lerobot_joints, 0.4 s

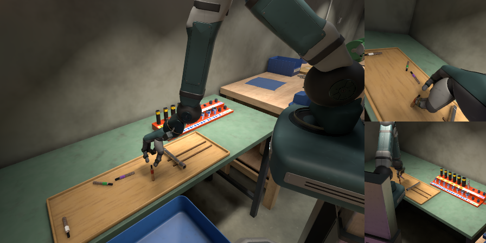R joints -15 40 130 -30 26, 511 150 96, 2 27 -96, 100 -9 0, 12, tips 16 28 124, 16 66 125, 6 43 74. Torso joints 758. Base. Camera 147 557 554, 44 -75 -49, -87 -49 -3
{"j1.pos": -15.0, "j2.pos": 40.4, "j3.pos": 130.0, "j4.pos": -30.0, "j5.pos": 25.6, "grip.pos": 12, "thumb_x.pos": 15.5, "thumb_y.pos": 28.3, "thumb_z.pos": 124.1, "index_x.pos": 15.7, "index_y.pos": 66.4, "index_z.pos": 125.0, "middle_x.pos": 6.1, "middle_y.pos": 43.3, "middle_z.pos": 73.9, "t1.pos": 758.2, "forward.pos": 0.0, "left.pos": 0.0, "turn_left.pos": 0.0}

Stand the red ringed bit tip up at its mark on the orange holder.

{"j1.pos": -15.5, "j2.pos": 46.0, "j3.pos": 127.8, "j4.pos": -33.4, "j5.pos": 25.7, "grip.pos": 5, "thumb_x.pos": 15.6, "thumb_y.pos": 32.0, "thumb_z.pos": 123.2, "index_x.pos": 15.5, "index_y.pos": 63.2, "index_z.pos": 124.1, "middle_x.pos": 6.1, "middle_y.pos": 43.3, "middle_z.pos": 72.4, "t1.pos": 758.2, "forward.pos": 0.1, "left.pos": 0.0, "turn_left.pos": 0.0}
